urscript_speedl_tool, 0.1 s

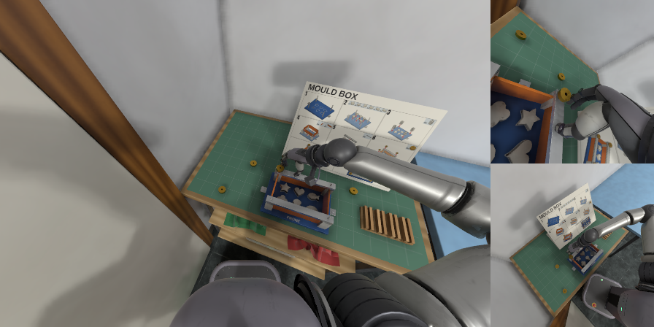R 160 485 321, 0 100 0, -62 0 78, 38, tips 12 15 105, 20 65 106, 6 65 106, -9 34 55. Base. Head 0 54. Camera 1351, 0 81 58, 100 0 0

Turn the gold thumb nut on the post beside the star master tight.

speedl(in_tool([0.079, -0.017, 0.001, 0.00, 0.00, 0.00]), a=5)
rq_move(144)
set_thumb([0.000, 0.000, 0.000])
set_index([0.000, 0.000, 0.000])
set_middle([0.000, 0.000, 0.000])
set_ring([0.000, 0.000, 0.000])
set_base([0.000, 0.000, 0.00])
set_head([0.00, 0.00])
